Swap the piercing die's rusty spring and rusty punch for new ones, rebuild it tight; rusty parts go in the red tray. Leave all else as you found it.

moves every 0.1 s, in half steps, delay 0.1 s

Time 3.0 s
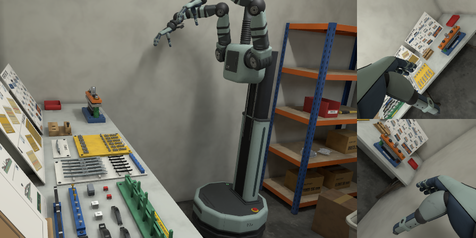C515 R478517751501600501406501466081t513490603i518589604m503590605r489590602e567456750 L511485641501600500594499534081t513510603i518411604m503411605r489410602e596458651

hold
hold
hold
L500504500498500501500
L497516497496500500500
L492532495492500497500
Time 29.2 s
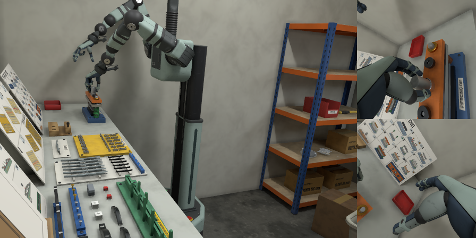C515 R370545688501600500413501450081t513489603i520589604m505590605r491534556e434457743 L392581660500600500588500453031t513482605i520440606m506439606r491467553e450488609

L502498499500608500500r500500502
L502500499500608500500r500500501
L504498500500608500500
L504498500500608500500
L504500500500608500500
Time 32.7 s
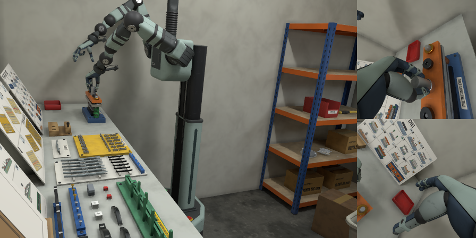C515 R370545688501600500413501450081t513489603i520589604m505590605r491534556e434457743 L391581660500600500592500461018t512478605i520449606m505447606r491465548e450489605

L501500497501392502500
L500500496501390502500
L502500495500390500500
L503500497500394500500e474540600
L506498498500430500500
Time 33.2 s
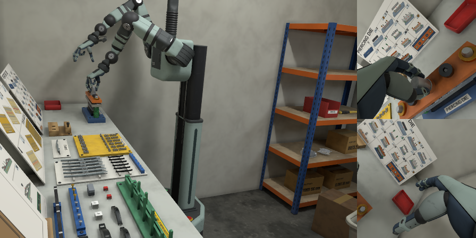C515 R370545688501600500413501450081t513489603i520589604m505590605r491534555e433457743 L391581659500600500582500557018t512478605i520449606m505447606r491465548e443488633

L506498498500472500500t504484495r500499499
hold
hold
Lt502487497i499507498m500507497
L504500499500504500500t500495499i499503499m500503499
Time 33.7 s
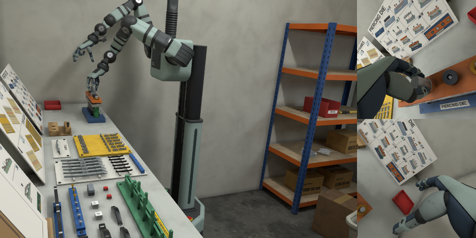C515 R370545688501600500413501450081t513489603i520589604m505590605r491534556e434457742 L391581659500600500568500573018t513478604i520449606m505447606r491464547e441492641

L504500499500512500500t499500500i500501500m500499500
L504498499500524500500t499501500i499500500
L502500499500556500500t499501500i500499500m500499500
L502500499500588500500t499501500m500499500
L504498499500604500500t499503500i500498500m500497500
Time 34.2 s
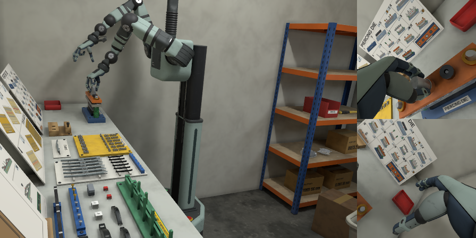C515 R370545688501600500413501450081t513489603i520589604m505590605r491534556e434457743 L391581659500600499588500548022t513480605i520447606m506445606r491464547e442490635

L504498499500608500500t500505499i500494499m500494499r500501502
L504498499501608502500t500503499i500493499m500495499r500502505e530512383
L502496499503608501500t500501500r500502505
L502498499502608499500t500498500r500501505
L503498501501608502500m500501500r500501504
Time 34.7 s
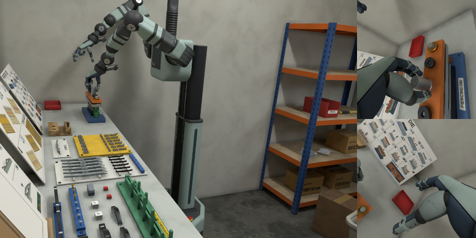C515 R370545688501600500413501450081t513489603i520589604m505590605r491534555e433457743 L391581659500600499588499453032t512484604i520440605m506439605r492466551e450489608

L503498501501608502500t500498500m500501500
L502498499500608500500r500500502
L504498499500608500500
L504498500500608500500
L506500500500608500500
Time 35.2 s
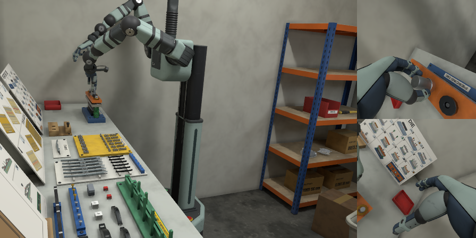C515 R370545688501600500413501450081t513489603i520589604m505590605r491534556e434457743 L391581659499600500507500400029t513482604i520439605m506440605r492466555e447494607

L506500500498608501500
L508500499497606499500
L508498499499598498500
L506496500499562498500
L506498498500522500500
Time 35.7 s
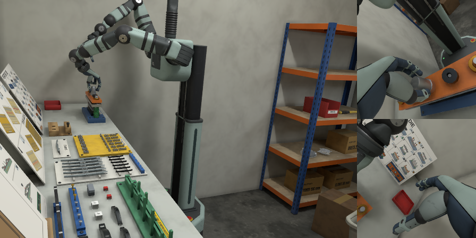C515 R370545688501600500413501450081t513489603i520589604m505590605r491534556e434457743 L392581660500600500422500438029t513482604i520439605m506440605r492466555e437506629

hold
hold
Lt500499500i500501500m500501500
L503498501t500496500i500504500m500505500
hold
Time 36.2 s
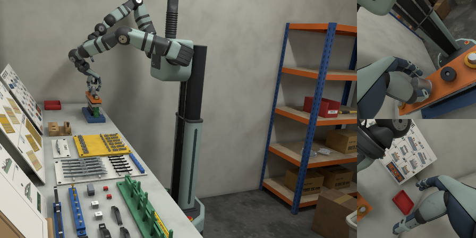C515 R370545688501600500413501450081t513489603i520589604m505590605r491534556e434457743 L392581659500600500421500438027t513481604i520441605m506442605r492466555e437506629

Lt500501500i500505500m500505500
Lt500501500i500505500m500505500
Li500505500m500505500
Li499505500m500501500
Li499505500m500499500
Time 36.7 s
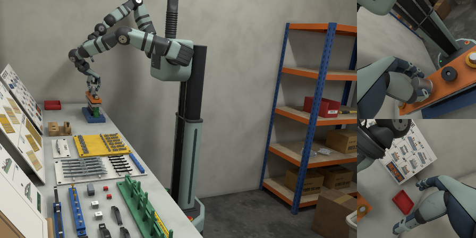C515 R370545688501600500413501450081t513489603i520589604m505590605r491534556e434457743 L392581660500600500421500438022t513482605i520448605m506447606r492466555e437506629

Li500505500
Lt500495499i500501499m500503499
Lt500490498i499503498m500506498r500500498
Lt501486497i498505497m499507497
L504498499500494500500t501490498i499505498m499505498r500500497
L502498499500454500500
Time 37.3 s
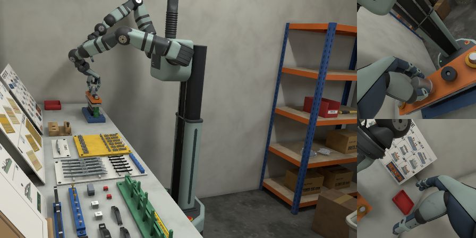C515 R370545688501600500413501450081t513489603i520589604m505590605r491534556e434457743 L392581659500600500422500438019t513480604i520449605m505448605r492466554e437506629

L500498500500412500500r500500498
L500498500501394502500r500500498e533462412
L500498500501390502500t501489498m500506498r500500498
L499498498500390500500t500491498i499505499m500505498r500500498
L497498499502390499500t501490498m500506498r500500498
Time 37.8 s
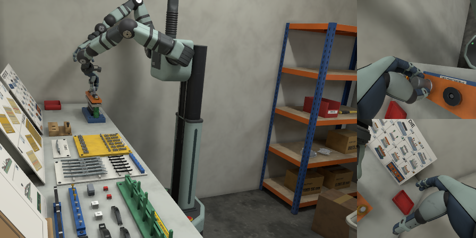C515 R370545688501600500413501450081t513489603i520589604m505590605r491534555e434457743 L392581660500600499504499400019t513479604i520449605m505447605r492466550e446496608

L497498499503390501500t501489497i498507498m500507497r500499498
L499498498501388502500t501487497m500508497r500499498
L499498498500388500500e509482501
L499498496500390500500i499508497r500499499
L499500496500392500500r500499499
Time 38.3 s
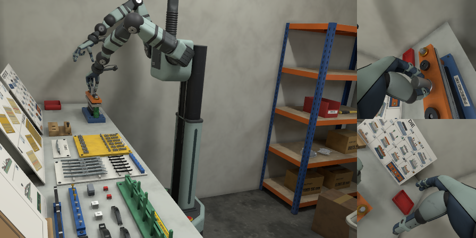C515 R370545688501600500413501450081t513489603i520589604m505590605r491534556e433457743 L391581660501600500582499443018t512479604i520449605m506447605r492465548e451491603

L501500497501394502500t501491498i499506498m499506498
L501498497501392502500t501491498
L503500497500390500500
L503500497500388500500t501489497m500507497
L503498497500394500500t501487497i499507498
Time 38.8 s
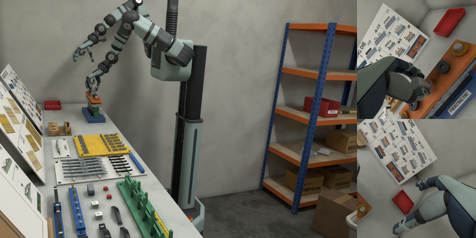C515 R370545688501600500413501450081t513489603i520589604m505590605r491534556e433457743 L391581659500600500592500539019t513479604i520449605m505448605r491464547e444488626

L506498498500430500500t501486497
L506500500500472500500
Lt502489497i499506498
Lt502492498i499505498m500507497
Lt502493498i499504498m500506498
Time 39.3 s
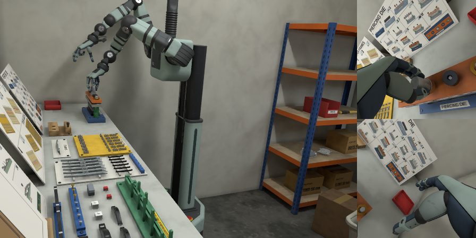C515 R370545688501600500413501450081t513489603i520589604m505590605r491534556e434457742 L391580659500600500568501573019t512479604i520449605m505447605r491464547e441492641

Lt500497500i499502500m500502500
L504498499500504500500t499500500i500500501m499500500
L504498499500510500500i500499500m500499500
L504500499500520500500t500501500e499500475
L502500499500554500500m500499500
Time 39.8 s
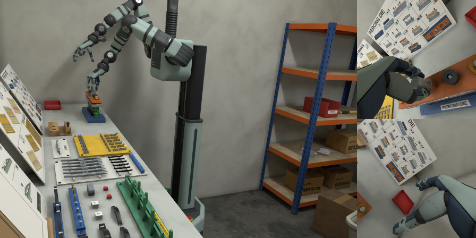C515 R370545688501600500413501450081t513489603i520589604m505590605r491534556e434457743 L391580659500600499572501569021t512480604i521448606m505446606r491464547e441492640

L502500499502588499500t500503500i500498500m500497500
L504498499500604500500t500504500i500494500m500494499r500501502
L504498499500606500500t500503500i500493500m500495499r500501504
L504498499500606500500t501500500r500501504
L502498499501608502500t501498500r500501505
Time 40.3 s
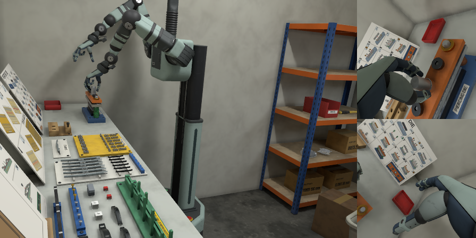C515 R370545688501600500413501450081t513489603i520589604m505590605r491534556e433457743 L391581659501600499599499483031t512484604i521441605m505440605r492465550e448488613

L503498501503608501500r500501504e523530420
L503498501502608499500r500501504
L502498499500608500500i499500500r500500502
L504498499501608502500
L504498500500608500500
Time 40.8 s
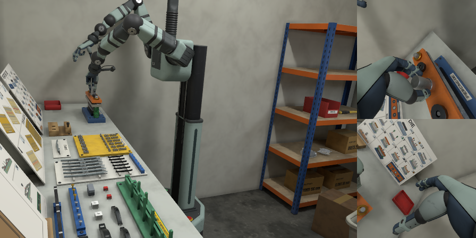C515 R370545688501600500413501450081t513489603i520589604m505590605r491534556e434457743 L391581659500600499548499412030t513482604i520440605m505439605r492466555e450492602

L504498500500608500500
L504500500500608500500
L506500498500608500500
L508500499497608499500
L508500499497602499500
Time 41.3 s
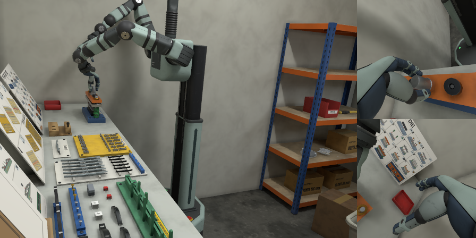C515 R370545688501600500413501450081t513489603i520589604m505590605r491534556e434457743 L392581659499600500451500413030t513482604i520440605m505439605r492466555e441499617

L506498500500566500500
L506498498500524500500
L505498496
hold
Lt500499500i500501500m500501500
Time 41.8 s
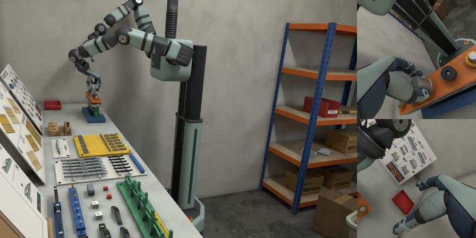C515 R370545688501600500413501450081t513489603i520589604m505590605r491534556e434457743 L392581659499600500421500439030t513482604i520440605m505439605r492466555e437505629

Lt500495500i500505500m500504500
hold
Lt500498500i500505500m500504500
Lt500501500i500505500m500504500
Li500505500m500504500
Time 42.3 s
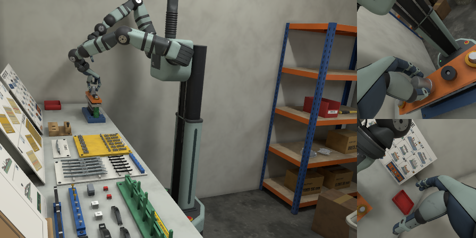C515 R370545688501600500413501450081t513489603i520589604m505590605r491534555e434457743 L392581659500600500421500438022t513480605i520446605m505445605r492466555e437505629

Li500505500m500505500
Li500500499m500505500
Lt500495499i500502499m500501499
Lt500489498i499504499m500502499r500500499
L504500499500496500500t500487497i499506499m500503498r500500497
